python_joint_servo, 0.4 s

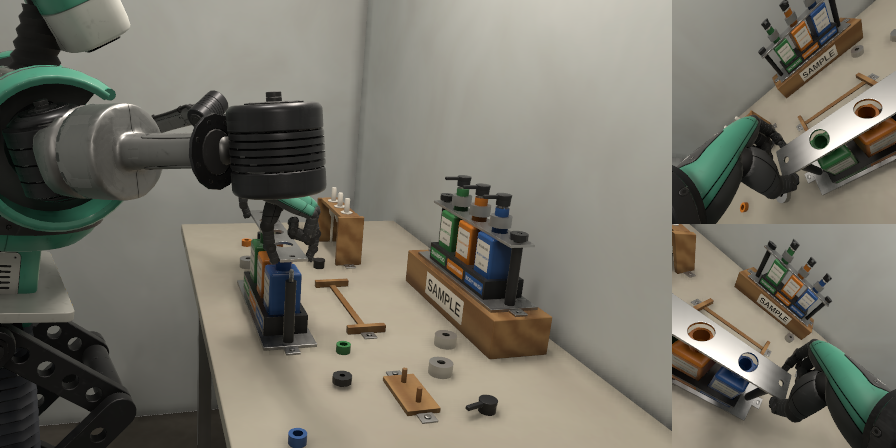R joints 113 58 -104 143 56 -89 99, 401 -143 958, 3 -1 -100, 98 -21 3, 27, tips 14 18 124, 15 75 126, 6 45 64, -10 42 57, -22 42 52. L joints 67 54 -56 130 49 -85 54, 462 123 957, 2 1 -100, -98 21 -1, 27, tips 15 -17 124, 15 -74 125, 7 -45 63, -10 -42 57, -22 -41 51. Torso joints 230. Base. Camera -45 -1045 1293, 48 83 -27, 87 -49 6
right.servo_j([1.974, 1.017, -1.808, 2.498, 0.970, -1.545, 1.727])
right.gripper.move(0.027)
right.move_thumb(0.014, 0.018, 0.124)
right.move_index(0.015, 0.075, 0.126)
right.move_middle(0.006, 0.045, 0.064)
right.move_ring(-0.010, 0.042, 0.057)
right.move_little(-0.022, 0.042, 0.052)
left.servo_j([1.164, 0.949, -0.986, 2.276, 0.862, -1.483, 0.935])
left.gripper.move(0.027)
left.move_thumb(0.015, -0.017, 0.124)
left.move_index(0.015, -0.074, 0.125)
left.move_middle(0.007, -0.045, 0.063)
left.move_ring(-0.010, -0.042, 0.057)
left.move_little(-0.022, -0.041, 0.051)
torso.move(0.230)
base.move(0.000, 0.000, 0.000)

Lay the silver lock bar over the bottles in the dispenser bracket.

right.servo_j([1.949, 1.006, -1.824, 2.493, 0.940, -1.539, 1.741])
right.gripper.move(0.012)
right.move_thumb(0.016, 0.026, 0.123)
right.move_index(0.016, 0.066, 0.125)
right.move_little(-0.021, 0.042, 0.052)
left.servo_j([1.145, 0.954, -0.996, 2.271, 0.846, -1.459, 0.927])
left.gripper.move(0.012)
left.move_thumb(0.016, -0.024, 0.123)
left.move_index(0.016, -0.066, 0.124)
left.move_ring(-0.010, -0.043, 0.057)
left.move_little(-0.021, -0.041, 0.052)
